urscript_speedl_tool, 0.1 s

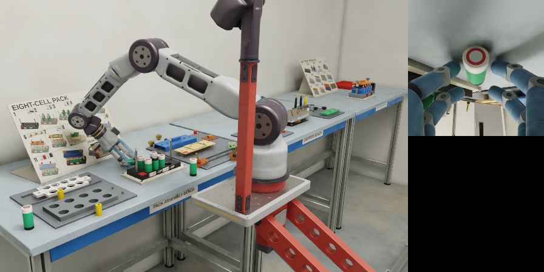R -285 541 1476, 65 73 21, -32 1 95, 36, tips 19 -26 147, 18 26 147, -18 24 146, -18 -24 146. Base. Camera 1430, 0 29 96, 100 -1 0

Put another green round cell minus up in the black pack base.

speedl(in_tool([-0.051, -0.004, 0.060, -0.01, 0.79, 0.01]), a=5)
rq_move(185)
set_thumb([0.000, 0.000, 0.000])
set_index([0.000, 0.000, 0.000])
set_middle([0.000, 0.000, 0.000])
set_ring([0.000, 0.000, 0.000])
set_base([0.000, 0.000, 0.00])
